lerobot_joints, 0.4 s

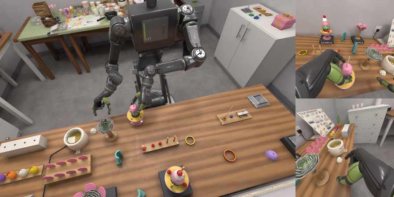R joints -4 21 5 123 -24 -88 110, 434 -431 92, 69 -11 -72, -15 -99 0, 45, tips 15 6 124, 15 88 125, 6 44 74, -10 40 66, -22 39 60. L joints 68 -2 -88 86 21 -61 123, 486 -238 142, 8 -68 -73, -99 -13 1, 33, tips 15 -13 124, 15 -77 125, 7 -45 63, -10 -43 55, -22 -41 51. Torso joints 455. Base. Camera 968 -242 820, -61 11 -79, 24 97 -6
{"right_j1.pos": -3.8, "right_j2.pos": 20.6, "right_j3.pos": 5.1, "right_j4.pos": 123.3, "right_j5.pos": -23.8, "right_j6.pos": -87.8, "right_j7.pos": 110.3, "right_grip.pos": 47, "right_thumb_x.pos": 15.1, "right_thumb_y.pos": 5.9, "right_thumb_z.pos": 124.1, "right_index_x.pos": 14.6, "right_index_y.pos": 87.8, "right_index_z.pos": 125.4, "right_middle_x.pos": 6.0, "right_middle_y.pos": 43.9, "right_middle_z.pos": 73.8, "right_ring_x.pos": -9.9, "right_ring_y.pos": 40.4, "right_ring_z.pos": 66.1, "right_little_x.pos": -21.5, "right_little_y.pos": 38.8, "right_little_z.pos": 59.6, "left_j1.pos": 68.3, "left_j2.pos": -2.4, "left_j3.pos": -88.2, "left_j4.pos": 86.0, "left_j5.pos": 20.8, "left_j6.pos": -61.3, "left_j7.pos": 122.9, "left_grip.pos": 35, "left_thumb_x.pos": 15.5, "left_thumb_y.pos": -13.0, "left_thumb_z.pos": 124.5, "left_index_x.pos": 14.7, "left_index_y.pos": -77.2, "left_index_z.pos": 125.3, "left_middle_x.pos": 6.6, "left_middle_y.pos": -45.4, "left_middle_z.pos": 63.0, "left_ring_x.pos": -9.9, "left_ring_y.pos": -42.8, "left_ring_z.pos": 55.5, "left_little_x.pos": -21.8, "left_little_y.pos": -41.4, "left_little_z.pos": 50.8, "t1.pos": 455.2, "forward.pos": 0.0, "left.pos": 0.0, "turn_left.pos": 0.0}

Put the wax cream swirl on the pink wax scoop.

{"right_j1.pos": 4.7, "right_j2.pos": 17.2, "right_j3.pos": 3.9, "right_j4.pos": 113.3, "right_j5.pos": -33.5, "right_j6.pos": -95.7, "right_j7.pos": 116.9, "right_grip.pos": 47, "right_thumb_x.pos": 15.0, "right_thumb_y.pos": 6.0, "right_thumb_z.pos": 124.1, "right_index_x.pos": 14.6, "right_index_y.pos": 87.6, "right_index_z.pos": 125.5, "right_middle_x.pos": 6.0, "right_middle_y.pos": 43.9, "right_middle_z.pos": 74.0, "right_ring_x.pos": -10.0, "right_ring_y.pos": 40.5, "right_ring_z.pos": 65.6, "right_little_x.pos": -21.3, "right_little_y.pos": 38.7, "right_little_z.pos": 59.6, "left_j1.pos": 69.8, "left_j2.pos": 3.6, "left_j3.pos": -86.0, "left_j4.pos": 95.8, "left_j5.pos": 22.4, "left_j6.pos": -66.3, "left_j7.pos": 123.1, "left_grip.pos": 41, "left_thumb_x.pos": 15.4, "left_thumb_y.pos": -9.6, "left_thumb_z.pos": 124.5, "left_index_x.pos": 14.7, "left_index_y.pos": -84.2, "left_index_z.pos": 125.3, "left_middle_x.pos": 6.6, "left_middle_y.pos": -43.5, "left_middle_z.pos": 72.1, "left_ring_x.pos": -9.8, "left_ring_y.pos": -40.3, "left_ring_z.pos": 62.7, "left_little_x.pos": -21.4, "left_little_y.pos": -39.7, "left_little_z.pos": 56.6, "t1.pos": 455.6, "forward.pos": 0.0, "left.pos": 0.0, "turn_left.pos": 0.0}
